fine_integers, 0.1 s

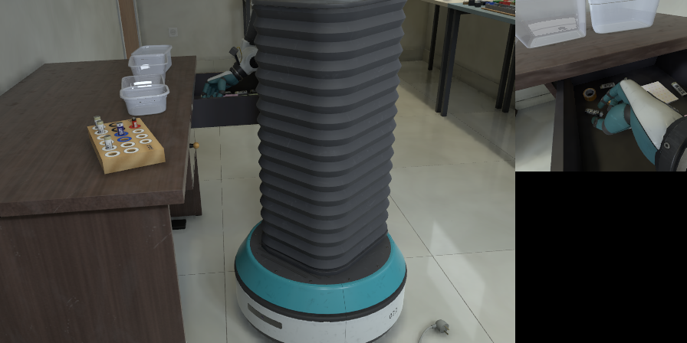R 17 -478 630, 63 16 -76, 24 -97 0, 11, tips 15 29 125, 15 65 126, 6 44 74, -10 41 66, -21 40 60. Base. Camera 1106 797 1141, -65 -63 -42, -68 73 -3
1728,-47827,63036,-28527,-3503,-10455,1069,1545,2859,12468,1530,6493,12576,628,4364,7446,-1031,4065,6571,-2120,3956,5957,0,0,0

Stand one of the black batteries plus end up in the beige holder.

2139,-47923,62792,-28481,-3622,-10442,1038,1593,2917,12471,1518,6501,12574,620,4364,7455,-1035,4065,6585,-2174,3959,5952,-6,13,2
